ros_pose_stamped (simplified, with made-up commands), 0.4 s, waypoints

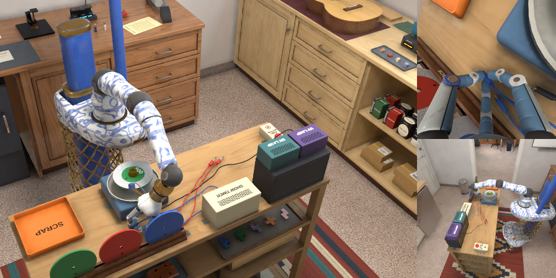R 613 -262 41, -22 -51 -83, 8 84 -54, 9, tips 0 -13 145, 11 5 145, -11 5 145. Base. Camera 1575 -841 1385, -55 53 -64, 66 75 5
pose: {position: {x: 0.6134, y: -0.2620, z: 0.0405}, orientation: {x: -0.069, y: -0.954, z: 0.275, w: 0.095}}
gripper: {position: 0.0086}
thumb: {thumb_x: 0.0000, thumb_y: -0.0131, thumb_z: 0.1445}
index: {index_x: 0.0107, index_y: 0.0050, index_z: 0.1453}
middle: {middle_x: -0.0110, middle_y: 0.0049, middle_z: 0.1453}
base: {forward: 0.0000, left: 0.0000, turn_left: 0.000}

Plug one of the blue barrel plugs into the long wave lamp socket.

pose: {position: {x: 0.6188, y: -0.2627, z: 0.0597}, orientation: {x: -0.071, y: -0.934, z: 0.335, w: 0.099}}
gripper: {position: 0.0000}
thumb: {thumb_x: 0.0000, thumb_y: -0.0012, thumb_z: 0.1385}
index: {index_x: -0.0108, index_y: -0.0040, index_z: 0.1313}
middle: {middle_x: 0.0117, middle_y: -0.0045, middle_z: 0.1303}
base: {forward: 0.0000, left: 0.0001, turn_left: 0.000}
